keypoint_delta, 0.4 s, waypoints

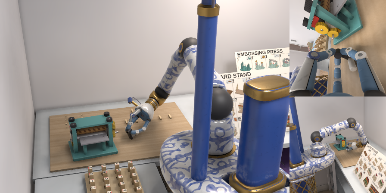R -75 869 1510, -60 39 -70, 25 92 30, 15, tips 0 -15 146, 13 8 146, -14 8 146. Base. Camera 935, 0 43 91, 100 1 0

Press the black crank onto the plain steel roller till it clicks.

R532531457436440572421416553t500515492i480490488m521489487 B500500500
